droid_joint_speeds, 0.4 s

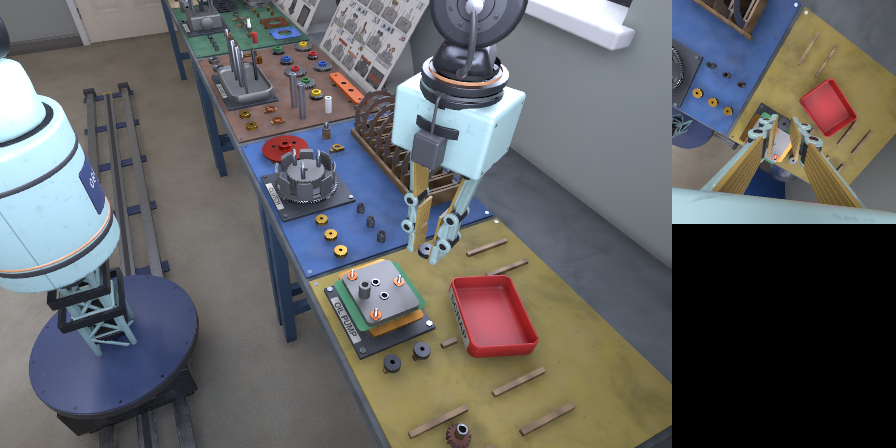R joints 44 44 90 0 46 -70, 644 -596 130, 0 0 -100, 43 -90 0, 24. Torso joints 152. Camera 344 -944 584, 29 66 -69, 92 -40 0

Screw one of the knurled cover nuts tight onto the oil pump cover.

[0.04, -0.03, 0.07, -0.01, -0.02, -1.53, 0.90, 0.000]
